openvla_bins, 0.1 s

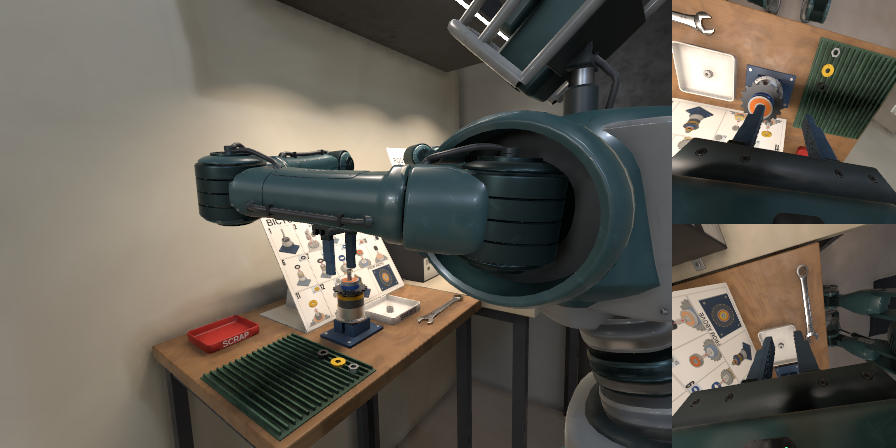R 228 30 908, 7 99 13, 72 4 -70, 28. L 11 88 721, 6 99 13, -69 13 -72, 53. Base. Camera 1227, -6 -99 -13

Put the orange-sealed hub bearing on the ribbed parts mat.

128 128 128 128 128 128 64 132 128 136 128 128 128 122 128 128 128
